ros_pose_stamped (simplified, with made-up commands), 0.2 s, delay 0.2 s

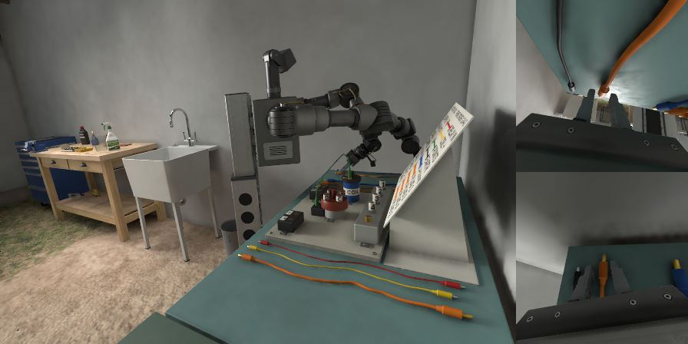R 782 -80 825, 67 -21 -71, -30 -96 0, 30. L 385 147 825, -62 33 -71, -47 -88 0, 26. Base. Camera 14 -1268 1237, -5 96 -26, 100 3 -9
right_pose: {position: {x: 0.7818, y: -0.0799, z: 0.8253}, orientation: {x: 0.915, y: -0.138, z: 0.375, w: 0.058}}
right_gripper: {position: 0.0303}
left_pose: {position: {x: 0.3850, y: 0.1466, z: 0.8252}, orientation: {x: -0.897, y: 0.226, z: 0.370, w: 0.092}}
left_gripper: {position: 0.0263}
base: {forward: 0.0000, left: 0.0000, turn_left: 0.000}

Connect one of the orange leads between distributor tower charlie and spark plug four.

right_pose: {position: {x: 0.7822, y: -0.0809, z: 0.8142}, orientation: {x: 0.913, y: -0.139, z: 0.379, w: 0.055}}
right_gripper: {position: 0.0003}
left_pose: {position: {x: 0.3842, y: 0.1467, z: 0.8145}, orientation: {x: -0.896, y: 0.226, z: 0.371, w: 0.093}}
left_gripper: {position: 0.0003}
base: {forward: -0.0001, left: 0.0000, turn_left: 0.001}
